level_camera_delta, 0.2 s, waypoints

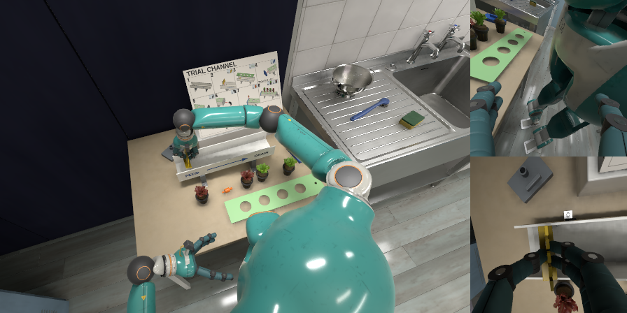R -220 784 574, -16 98 9, 95 13 28, 0, tips 0 -8 144, 12 6 146, -12 7 146. L -70 795 182, 86 45 25, 41 -29 -86, 126, tips 0 75 145, 12 -74 147, -12 -74 147. Base. Camera 933, -2 81 59, 100 2 0

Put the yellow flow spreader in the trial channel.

R501512499507502502500t500524486i500480489m500480490 L500500500 B500500500
